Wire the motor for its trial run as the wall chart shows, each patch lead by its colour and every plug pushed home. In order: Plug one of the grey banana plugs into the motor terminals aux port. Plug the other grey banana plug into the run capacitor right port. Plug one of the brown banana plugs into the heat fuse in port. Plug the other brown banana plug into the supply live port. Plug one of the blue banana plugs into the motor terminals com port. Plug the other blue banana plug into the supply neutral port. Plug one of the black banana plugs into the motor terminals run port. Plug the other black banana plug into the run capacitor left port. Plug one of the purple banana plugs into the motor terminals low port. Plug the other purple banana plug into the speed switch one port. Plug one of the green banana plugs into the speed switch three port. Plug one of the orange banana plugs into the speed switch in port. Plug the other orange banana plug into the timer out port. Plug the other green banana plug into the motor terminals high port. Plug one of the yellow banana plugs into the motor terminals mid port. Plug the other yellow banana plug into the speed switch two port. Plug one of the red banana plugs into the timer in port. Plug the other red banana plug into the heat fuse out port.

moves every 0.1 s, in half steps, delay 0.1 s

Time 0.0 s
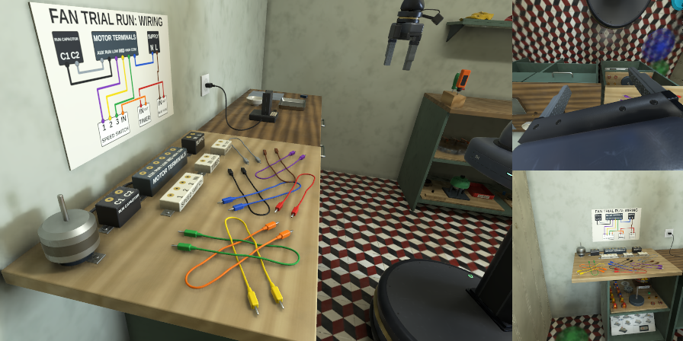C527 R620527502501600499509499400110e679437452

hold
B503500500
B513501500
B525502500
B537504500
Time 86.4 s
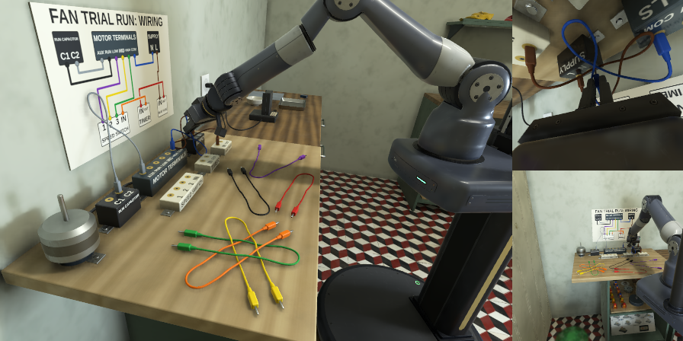C527 R452580473441567545440500420010e549485437

R500498510
hold
R502498501
hold
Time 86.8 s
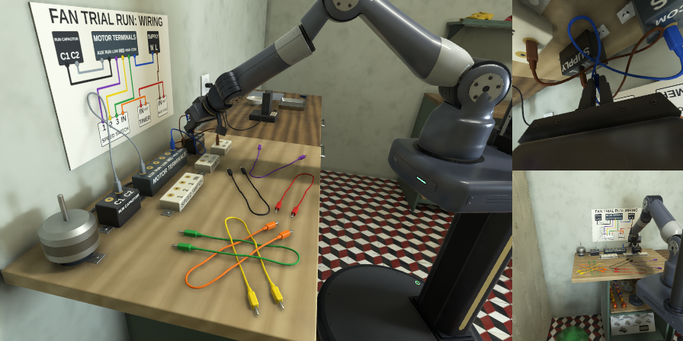C527 R452580475441567545439500420010e549485438

hold
R503500500
R503502500500498503500
R502508501
R503514502500500500500
hold
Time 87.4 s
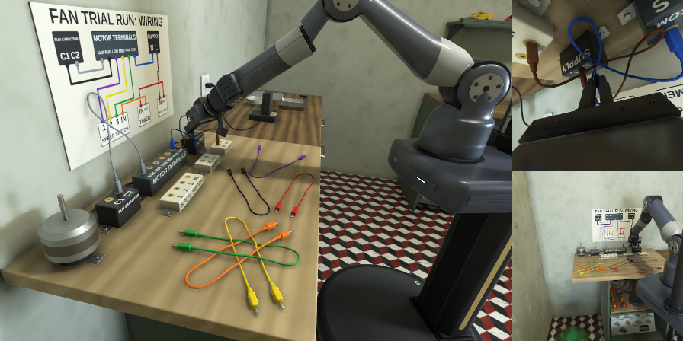C527 R452581475440566545440500420010e549486438

hold
hold
R503512500
R503520500
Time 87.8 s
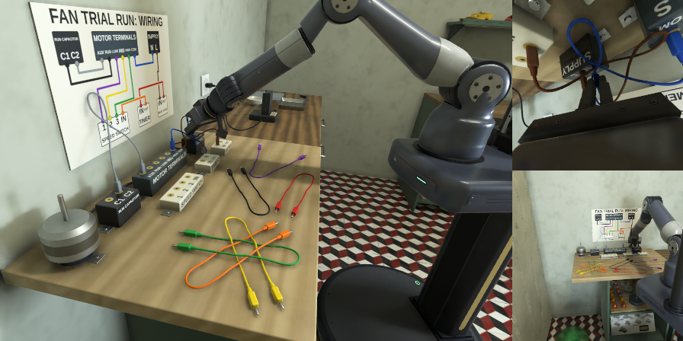C527 R452582475440566545440500420010e549487438

R503526500
R502528501
R502526501
hold
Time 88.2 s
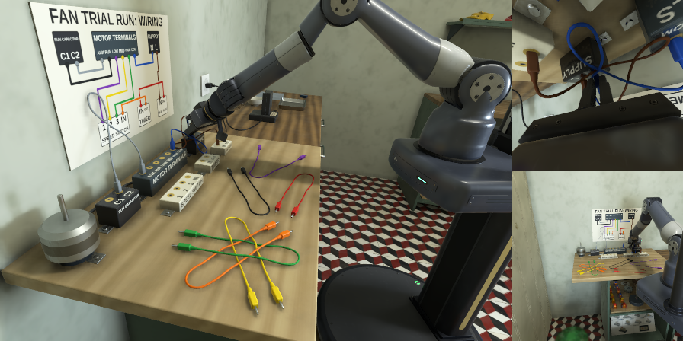C527 R452584475439565546440500420010e548488438

hold
R502518501
R502510501
R502500501
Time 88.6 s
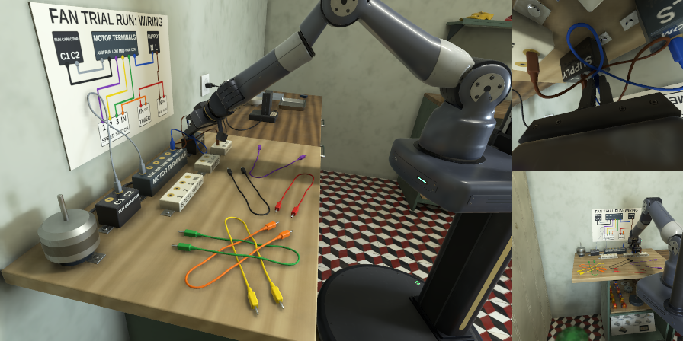C527 R452584475439565546440500420010e548488438

R502494501
R502492501
hold
hold
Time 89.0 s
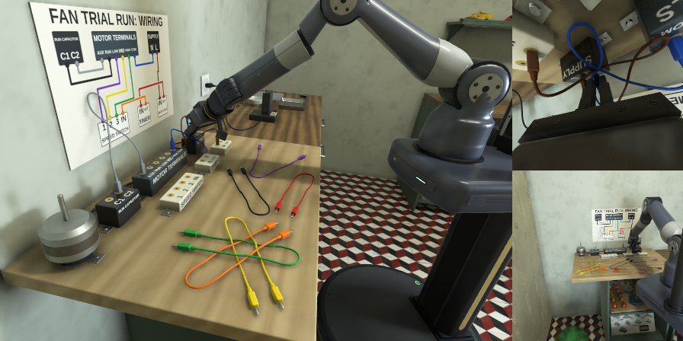C527 R452584475441567545440500420010e548487438

R503498500
hold
hold
hold
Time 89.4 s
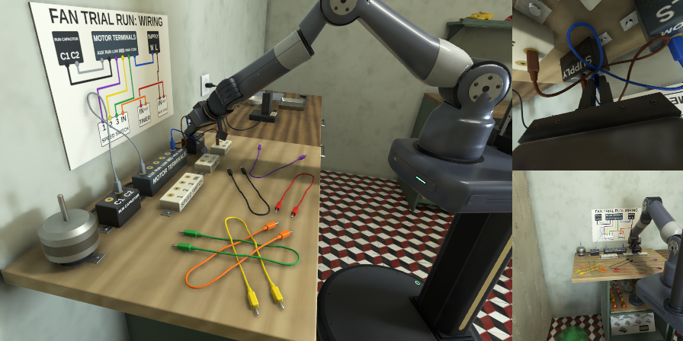C527 R452584475440567545440500420010e548487438

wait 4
R503498500500500500510
R503498500500500500509
hold
hold
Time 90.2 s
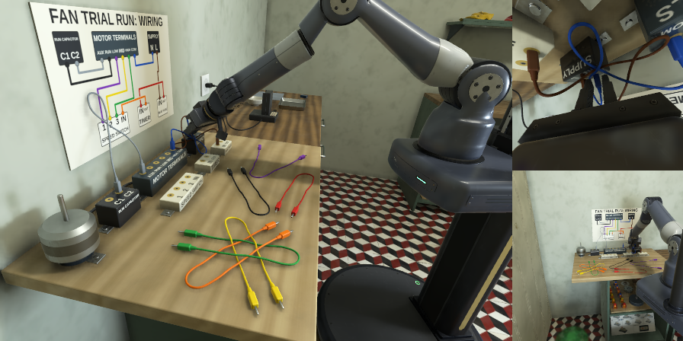C527 R452584475440567545440500420019e548487438

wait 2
R518474488498498499500
R535448479501496496500
R544436470513488489500
R546444467524478480500
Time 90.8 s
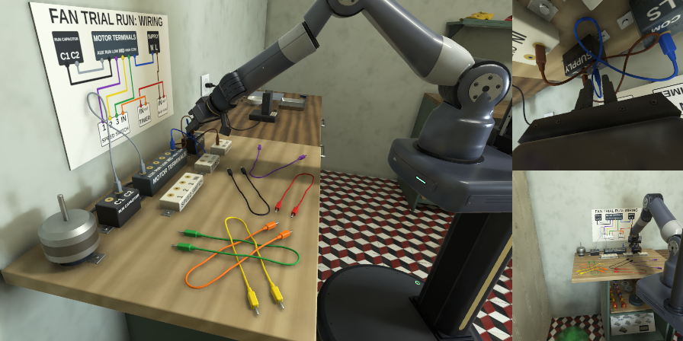C527 R455578473441567544441501419019e551481437

R543456467533470472500
R538468468536466467500
R535482466539464464500
R536490464537464463500
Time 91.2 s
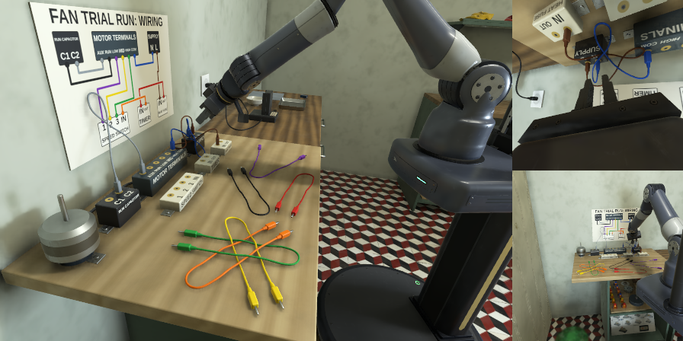C527 R464569465444569547462529412019e558470432

R535498461535462461500
R534504460534462460500
R533512462534462460500
R531516461534460460500
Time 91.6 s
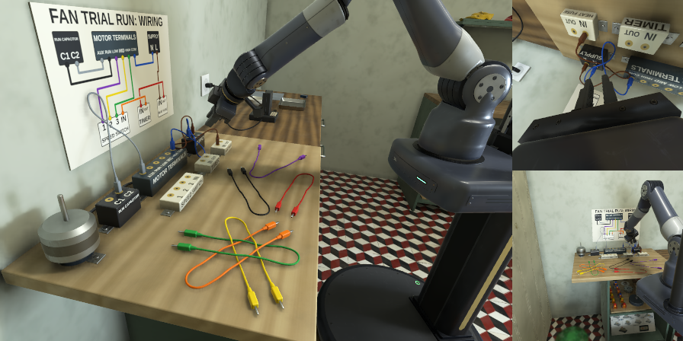C527 R471568458450571550495555417019e560467426

R528516461532460459500
R530516462531462461500
R530516462529460459500
R528514461529460459500
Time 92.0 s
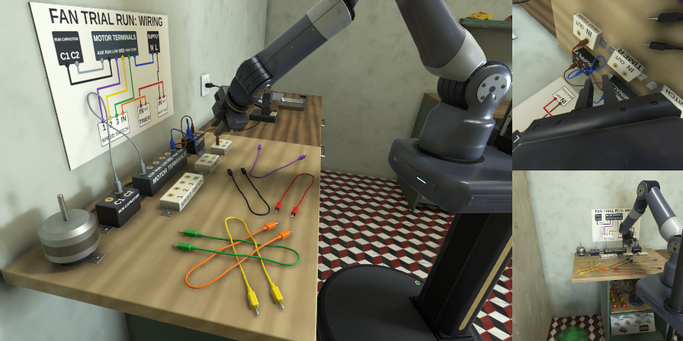C527 R477572448458573554541569440019e560467420

R527514463529460459500
R530516462529460457500
R530516462527460456500
R529514464526460457500
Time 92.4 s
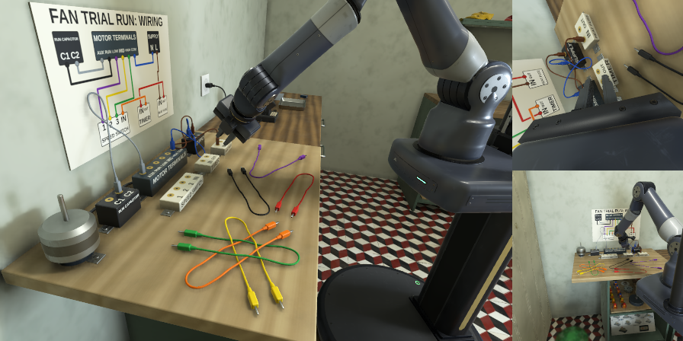C527 R483575440464573558576559472019e559469414

R529516464526460457500
R527520465526462457500
R524526470524462456500
R520532475523464458500
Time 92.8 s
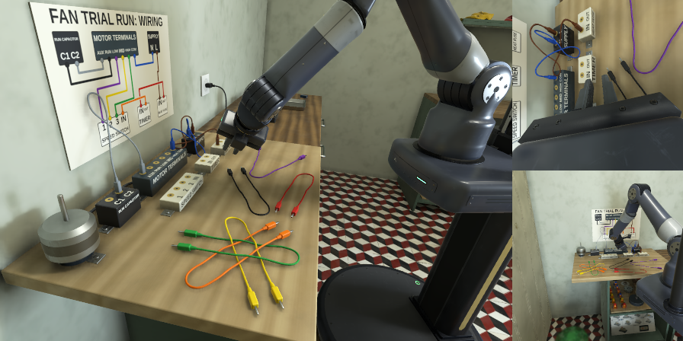C527 R489579432471572562594532507019e559471407

R512530487519472464500
R507524497513482475500
R503514502506490485500
R502506501503494492500
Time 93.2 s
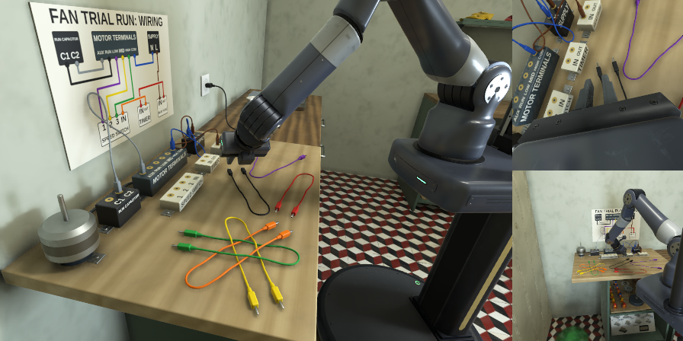C527 R491585428477571567595504530019e555477403

R500500503
hold
R502500501
hold
hold
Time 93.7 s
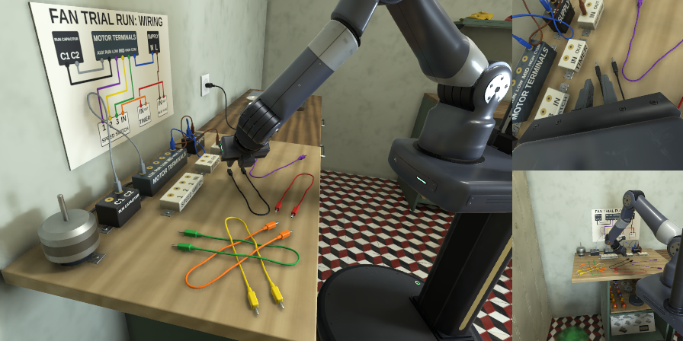C527 R492587428477571567595500532019e555478403

hold
R497508515
R491518530500502500500
R488532541
R487538542500504500500
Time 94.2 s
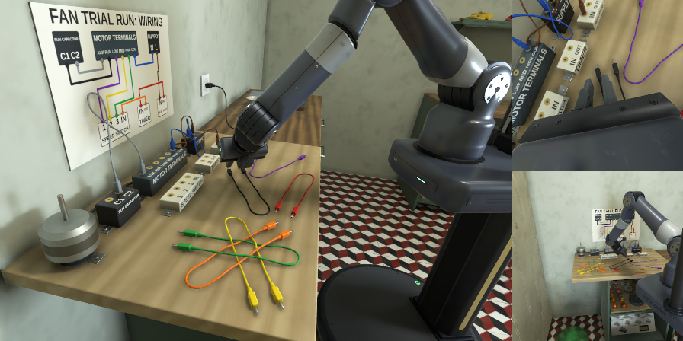C527 R490589431478571567595500532019e553480404

R492536529
R497530515
R501518506
R502512501
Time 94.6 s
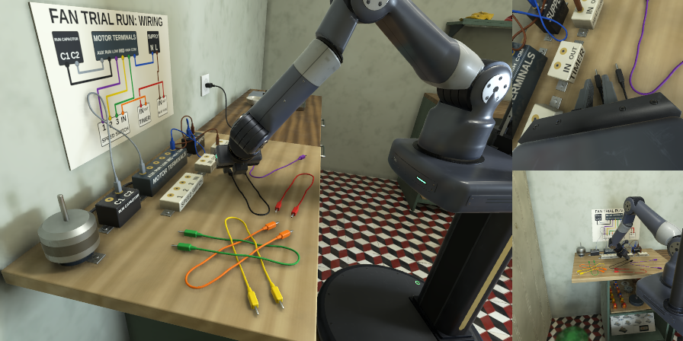C527 R488597437479571568595499530019e549487408

hold
R502502501500500500481
hold
hold
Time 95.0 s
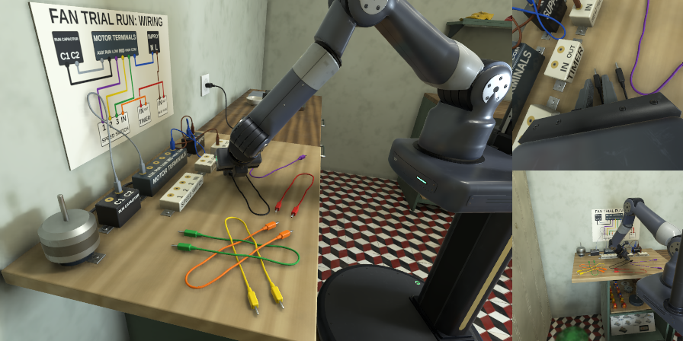C527 R488598437479570568595500530016e549488407

hold
hold
hold
R503482500493504503500
R501460498487508508500
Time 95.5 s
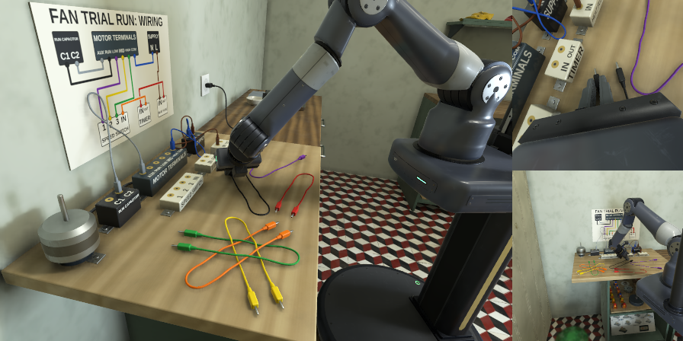C527 R488598437479571568595500530010e549488407

R495446494475518514500
R489450485464528519500
R480454476458532521500
R475460470455532522500
